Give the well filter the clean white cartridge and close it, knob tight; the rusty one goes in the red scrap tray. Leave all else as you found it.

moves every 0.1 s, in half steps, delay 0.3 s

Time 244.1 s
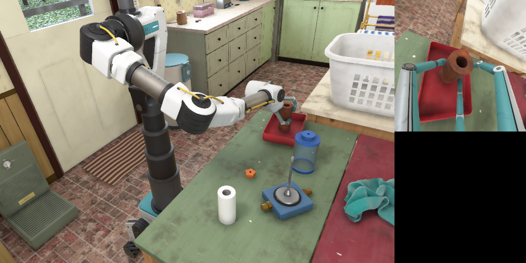C534 R593671526560565547566493426052t500454699i521512698m476513698e492604426

hold
R499500503t500521497i495486497m508489497
R499496503t500507499i498495499m502495499
Rt500499500i501500500m499500500
Rt500499500i501500500m498500500
Rt500499500i502501500m498501500
Rt500498500i502501500m498501500
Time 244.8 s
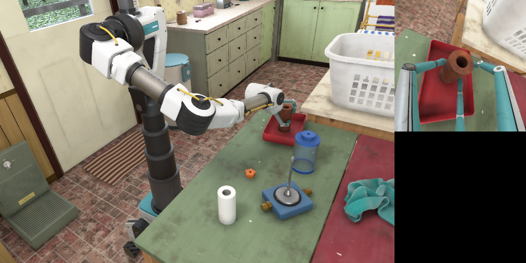C534 R593673526559565547567493426054t500453699i522513698m476513698e492605427

Rt500495500i507503500m494504500
Rt500490501i517509501m484510501
Rt500489501i521512501m482511501
Rt500494500
Rt500499500m494503500
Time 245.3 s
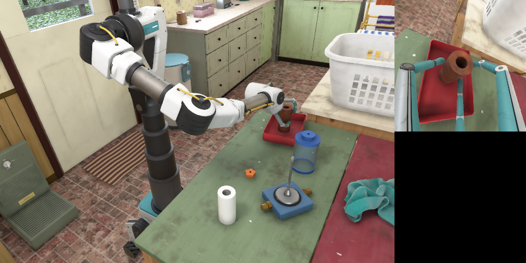C534 R593673526559565547566493426066t500448699i528516699m470517698e492605427

Rt500503500m498501500
Rt500504500m499501500
Rt500504500
Rt500504500
hold
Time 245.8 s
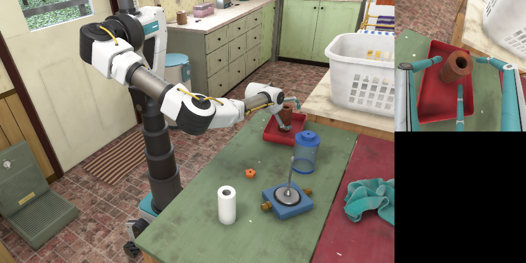C534 R593673526559565547567493426097t500441700i546527699m454526699e492605427

R497494499
R492484490
R484470480
R473458472
R457444464
R441428455
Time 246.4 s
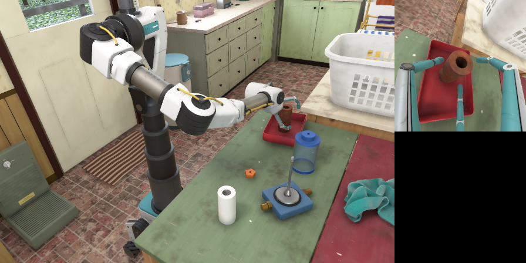C534 R593672525559565547566493426095t500446700i546527699m454527699e492605426

R424426442500504500500
R408440429502510499500
R398462418502516499500
R393482411502520499500
R390494408502522499500
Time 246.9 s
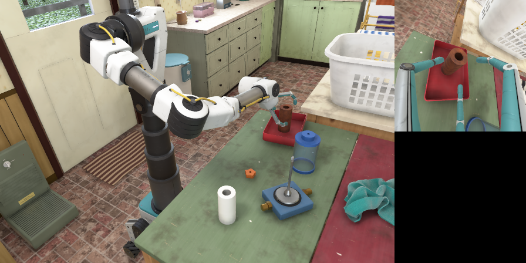C534 R584661517560565547566493425095t500446700i546527699m454527699e486600414

R390500408503524497500
R389500406503526497500
R391500405503526497500
R393500405503526497500
R395502404503528497500e353496451
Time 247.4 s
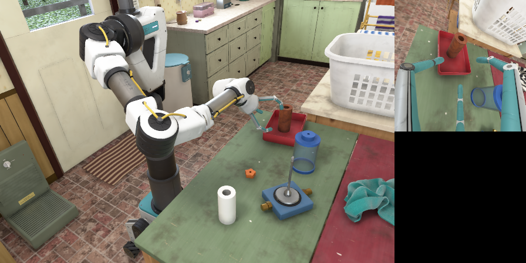C534 R564657499566564539556494417095t500446700i546527699m454527699e465602397

R396502401504528499500
R402502399501528497500
R405502396502528499500
R408502393501528497500
R411500390503526497500
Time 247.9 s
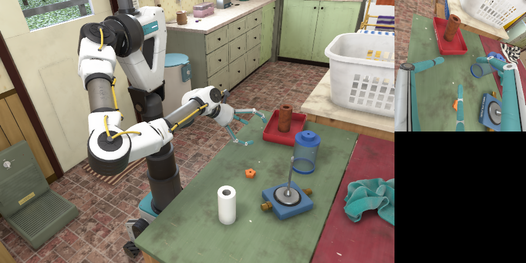C534 R543657478574561528539495408095t500446700i546527699m454527699e437604387

R414500386503526497500
R418500385503524497500
R420502384501524497500
R423502387501524497500
R429500392502522499500
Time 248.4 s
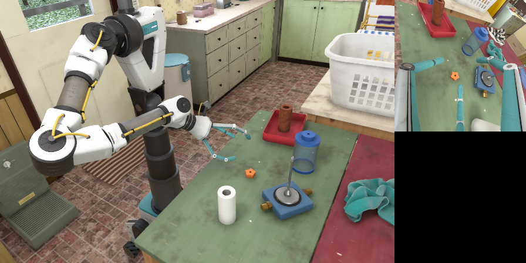C534 R526658455579559515522496402095t500446700i546527699m454527699e407596382

R439500401502518499500
R454498425502514499500e428444520
R469500450e449464516
R480500469500506500500e466478512
R487498477499504498500e474482510
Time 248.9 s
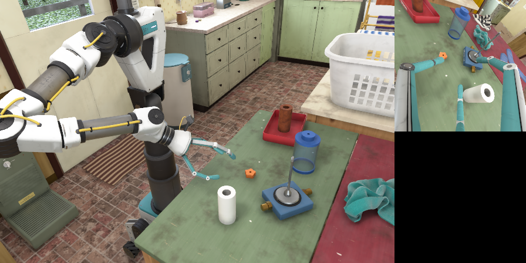C534 R511658432581558504506498400095t500446700i546527699m454527699e384580384

R488498479499504498500e476482509
R489498481500504500500e477484508
R487498481500504500500e476484509
R488498479500506500500e480486509
R488498479e480484509
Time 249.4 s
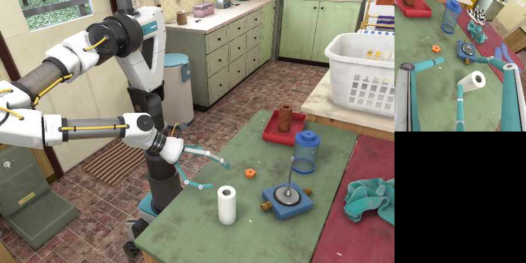C534 R506658423582558500501499400095t500446700i546527699m454527699e376576386

R488498479500504500500e479482507
R488498479500504500500e483480506
R489500481e485482505
R491498482499504498500e489482504
R492498484501504497500e488488507
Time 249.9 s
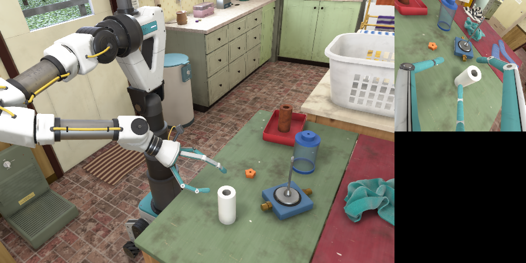C534 R504658418582558498499499400095t500446700i546527699m454527699e372574388

R492498484e486490507
R492500484500504500500e484492508
R492500484e481500511
R494500483500504500500
R491500482500504500500
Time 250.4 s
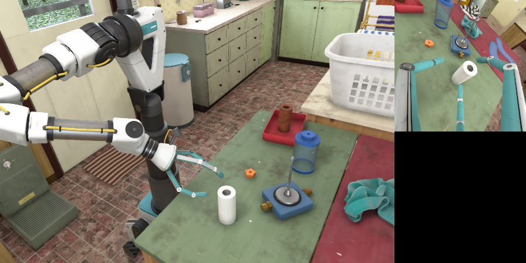C534 R501658414582557497496500400095t500446700i546527699m454527699e369572389

R491500482499504498500
R489500483499504498500
R487500477499506498500
R481500466500508500500e460512529
R483500466e463512528
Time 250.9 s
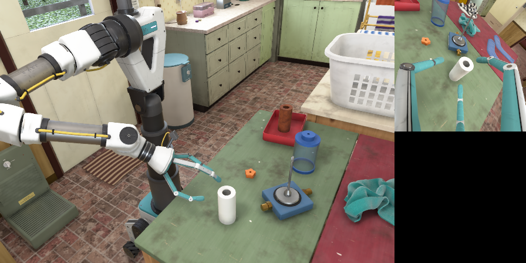C534 R499658410582557495494500400095t500446700i546527699m454527699e366572392

R487500477500504500500e475506520
hold
hold
hold
hold
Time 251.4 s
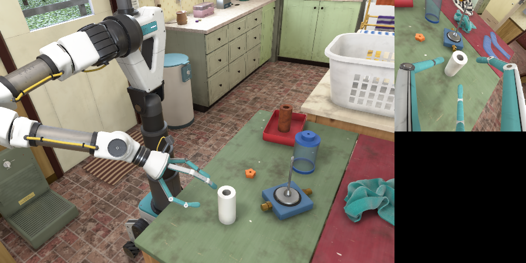C534 R496659403582557492490500401095t500446700i546527699m454527699e360575396

hold
hold
hold
R504500505
hold
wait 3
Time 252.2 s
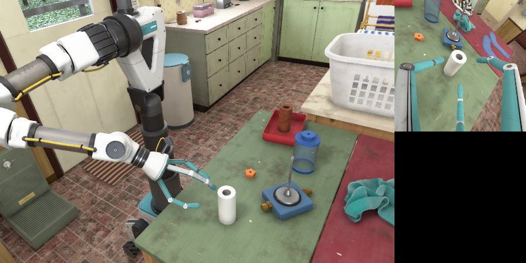C534 R496659403582557491490500401095t500446700i546527699m454527699e359575397

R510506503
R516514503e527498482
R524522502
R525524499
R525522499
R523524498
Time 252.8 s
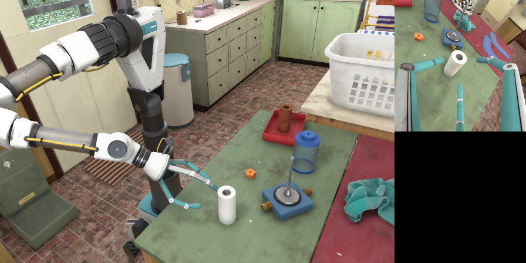C534 R497660403582557491490500401095t500446700i546527699m454527699e361575395

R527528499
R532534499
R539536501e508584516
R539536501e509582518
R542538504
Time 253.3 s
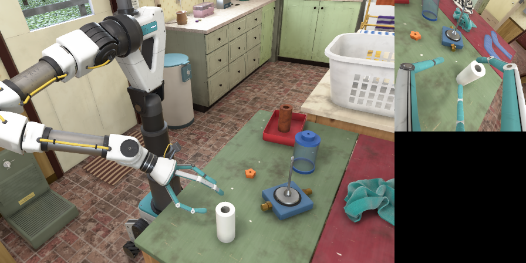C534 R502665402582557491490500401095t500446700i546527699m454527699e367577391

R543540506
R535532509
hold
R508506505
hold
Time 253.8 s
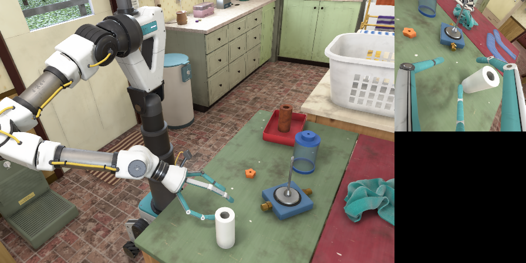C534 R509672402582557491490500401095t500446700i546527699m454527699e370594395

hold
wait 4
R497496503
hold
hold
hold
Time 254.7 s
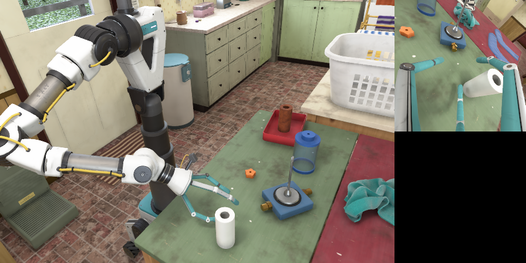C534 R512675402582557492490500401095t500446700i546527699m454527699e371599396

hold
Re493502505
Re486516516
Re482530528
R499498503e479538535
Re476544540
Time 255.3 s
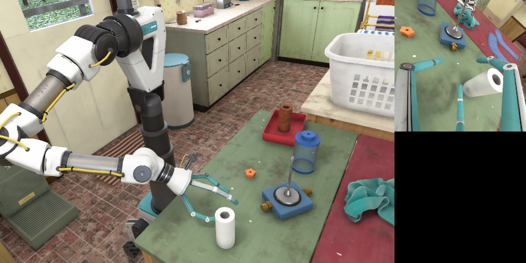C534 R512675402582557492490500401095t500446700i546527699m454527699e371599396

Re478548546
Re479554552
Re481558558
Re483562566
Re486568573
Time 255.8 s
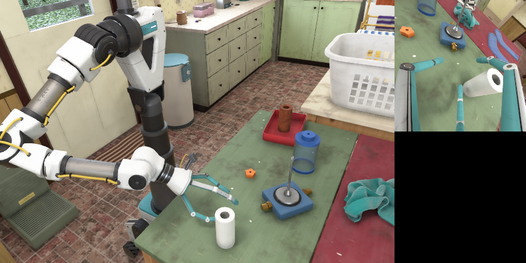C534 R512675402582557492490500401095t500446700i546527699m454527699e367607403

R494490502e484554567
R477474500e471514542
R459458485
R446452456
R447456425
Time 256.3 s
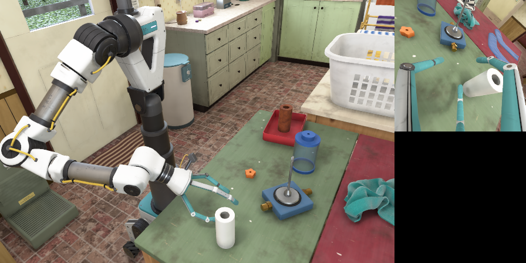C534 R512675402582557492490500401095t500446700i546527699m454527699e365621416

R454466397e474388435
R474484392e494422447
R504514411e519478465
R531538444e540528481
R547546477e545554494
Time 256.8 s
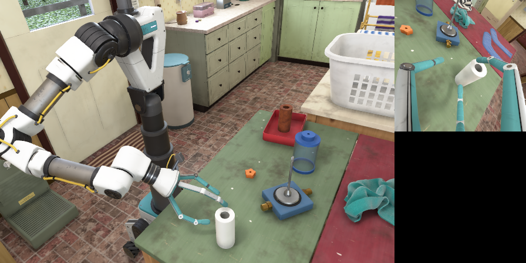C534 R502667392582557492490500400095t500446700i546527699m454527699e357608412

R544540497e539554503
R530524506e525534504
Re512518504
hold
hold
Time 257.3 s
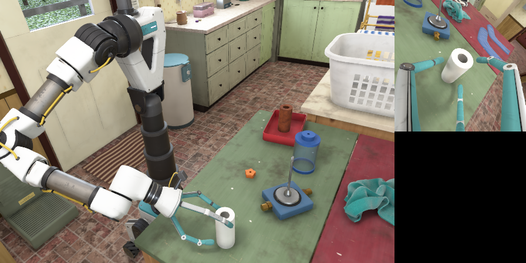C534 R506673380582557492490500401095t500446700i546527699m454527699e363609407

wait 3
Rt500504500i496498500m504498500
Rt500505500m504497500
Rt500505500i496497500m504497500
Rt500505500i496497500m504497500
Rt500505500i496497500m505498500
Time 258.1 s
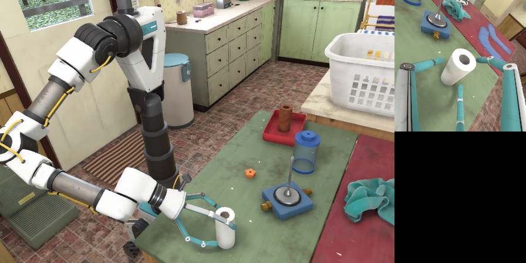C534 R508675380582557491490500401093t500447700i545526699m454526699e365611407

Rt500505500i496498500m505498500
Rt500505500i495498500m504498500
Rt500505500i495498500m504497500
Rt500505500i496498500m504497500
Rt500505500i496497500m504497500
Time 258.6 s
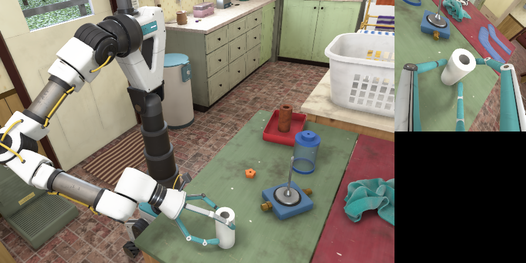C534 R508675380582557491490500401076t500456700i539522699m462522699e365611407

Rt500502500i498499500m502499500
Rt500509498i489493498m511493498
Rt500517496i480488495m520488495
Rt500521495i477486493m525484493
Ri481487495m521483494
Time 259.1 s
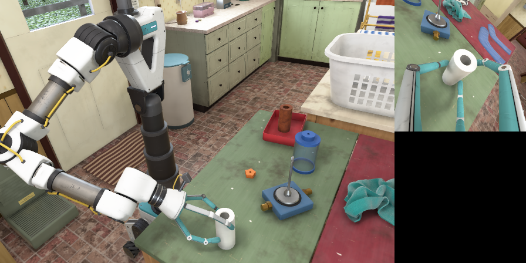C534 R508675380582557491490500401067t500461700i534520700m466520700e365611407

Ri483486495m516482495
Rt500519496i484485495m513482495
Rm513481495
hold
Ri485485495m512481495
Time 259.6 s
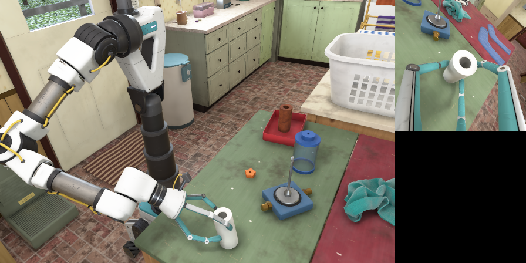C534 R508675380582557491490500401057t500463699i528519698m474520698e365611407

R499498504
R502474506501500508500i486484495m512480495
R503440509502500516500
R521404516502500518500i489484496
R537382527502498516500
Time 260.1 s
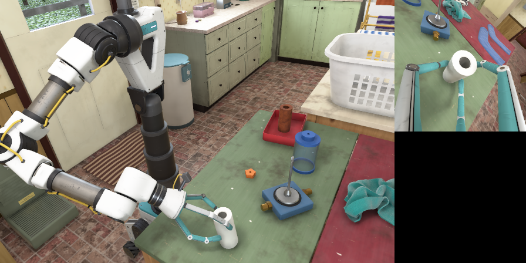C534 R508674380582557491490500401057t500462699i527518698m473519698e365611407

R557378539502496510500i491484497m513483496
R570376547
R580380550499496503500
R583380553500494500500i492484497m511482496
R585382552500494500500
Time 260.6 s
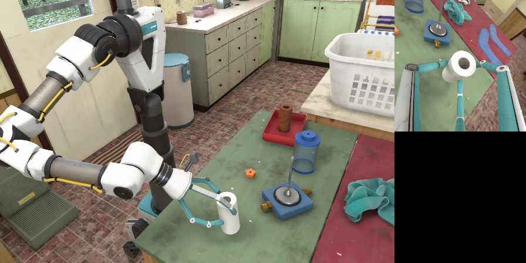C534 R512659383576565493491500400056t500460699i526517698m471516698e370601398

R583382553500494500500
R586384554500494500500i493484496e622536477
R591386557
R599400562500494500500i494484497m510482496
R607418566
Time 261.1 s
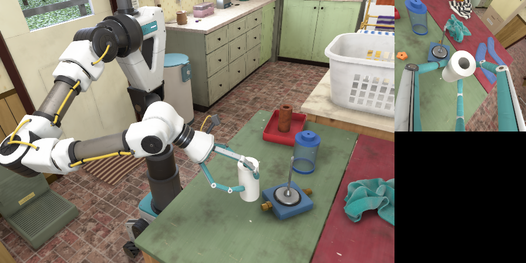C534 R528636393575565495494500400056t500460699i526516698m471516699e387606392

R612444570499494498500
R613466572i494483497
R600486564499496498500
R583496553
R553502536e557514518
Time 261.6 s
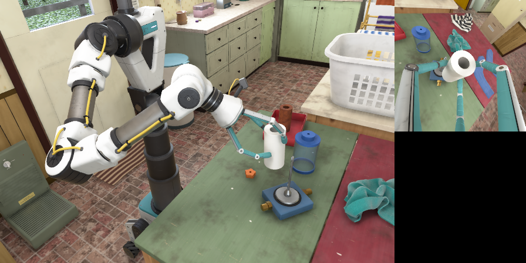C534 R548618405575566498497500400057t500459699i527516698m472516699e417612389

hold
hold
hold
hold
hold
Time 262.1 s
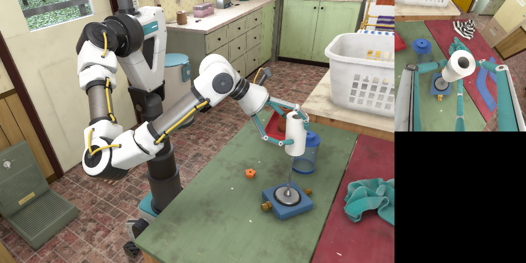C534 R564617414576565499499500400057t500459699i527515699m472515699e435615392

hold
R501508504496496508500
R503526503495494515500
R503560503495494515500
R503592501
R499616503
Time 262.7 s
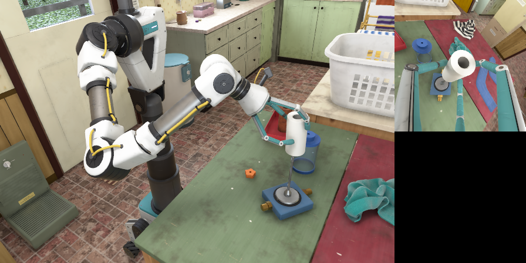C534 R564618414575566499500499400057t500459699i527515699m472515699e436615392

R497624503e454548525
R497626503e455548529
R499622504e460546529
R499606503
R499586503
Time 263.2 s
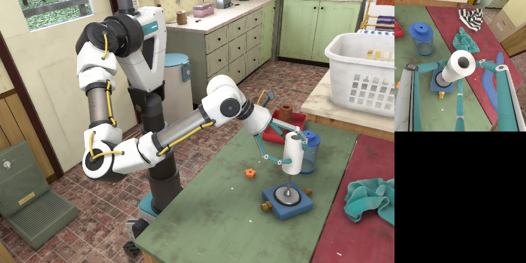C534 R564638414571570500502498400057t500459699i527515699m472515699e433619395

R499566503
R499554504
R499544504
R499536503
R499532503
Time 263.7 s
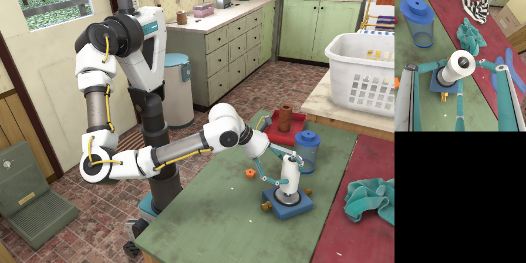C534 R564657414571570500502498400057t500459699i527515699m472515699e427626399

R499526503
R499526503
R499524503
R497522503m508483496
hold
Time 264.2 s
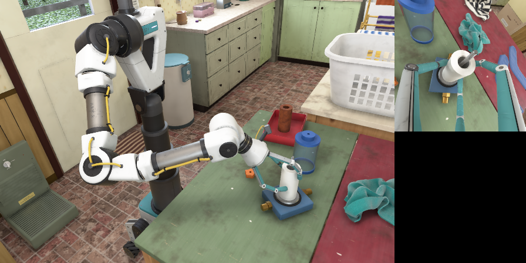C534 R564664414571570500502497400057t500459699i528515699m472515699e425628401

Ri491485496m506483496
hold
hold
R499506503t500518497i492490497m506491498
R499498503t500506499i497496499m501496499
R499494503t500499500i500500501m499500500
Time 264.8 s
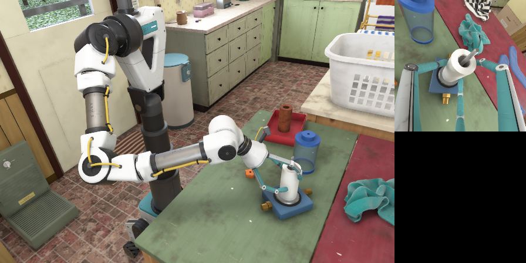C534 R564665414572569500502498400057t500459699i530514699m474516698e425628401

Rt500499500i501500500m498500500
Rt500498500i502500500m498501500
Rt500498500i502501499m497501500
Rt500495500i506504500m493503501
Rt500490500i512509500m485508501
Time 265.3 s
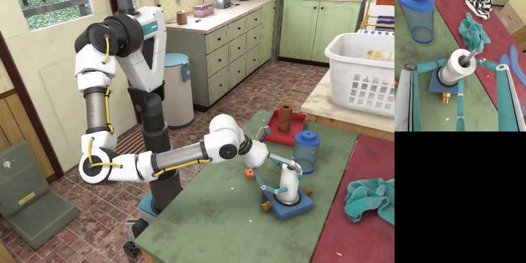C534 R564665414571570500502498400060t500456699i531515699m473517698e425628401

Rt500488500i513510500m484509501
Rt500493500i509507500
Rt500500501
hold
Rt500502500m499500500
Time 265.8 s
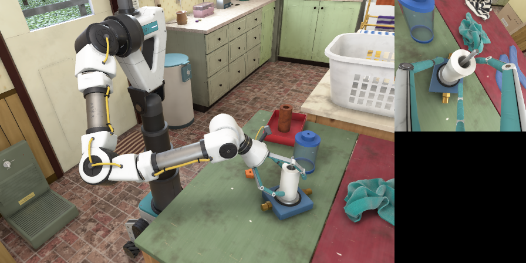C534 R564665414571570500502498400092t500444699i545525699m456526699e425628401

Rt500501500
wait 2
R491488499t500495500i505503500m495503500
R480478497t500489500i510506500m490506500
R466464495t500487500i512507500m488507500
R455454499t500491500i508505500e462484484
R440438505
R428426511
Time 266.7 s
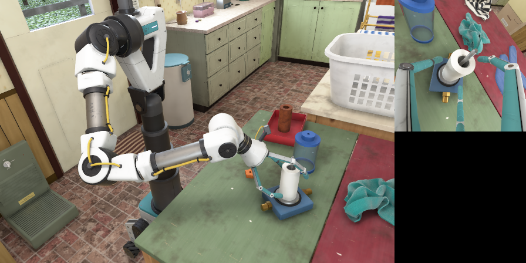C534 R563663414571570500502498400107t500440700i552529699m449530699e424627401

R421430535495490498500
R424446560489480493500
R445470571483470489500
R472486570478464487500
R503496567478462487500
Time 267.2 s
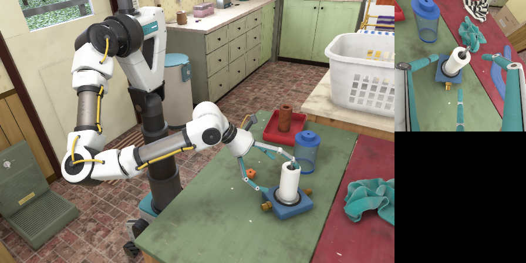C534 R551652414572570499502497400125t500431700i560534699m441534699e415623396

R525498570477460485500
R550500580477460485500
R568500588477460485500
R585500595478462487500
R594498596479464489500e598532529
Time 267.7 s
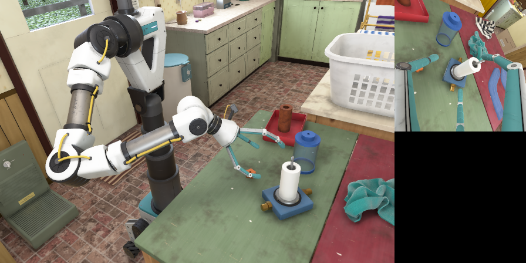C534 R546648428576564507524483404125t500431700i560534699m441534699e409620395

R597498591481468490500
R593498586484474491500
R579498571488478491500
R561498557491482493500
R538498533
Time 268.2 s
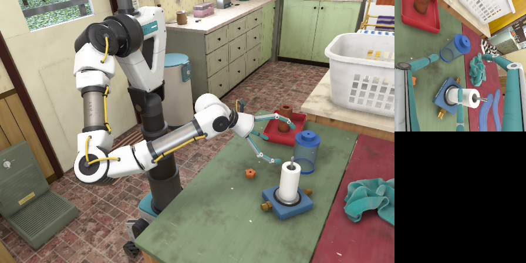C534 R562648446579559518545466417125t500431700i560534699m441534699e426626399

R518498519497494497500
hold
R499498504
hold
hold
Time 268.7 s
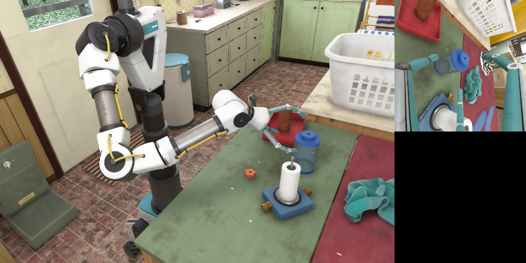C534 R574648456579557524552459425125t500431700i560534699m441534699e438628403

hold
R515516507
R532534512
R554556519
R566568523
R569574526
R566570525
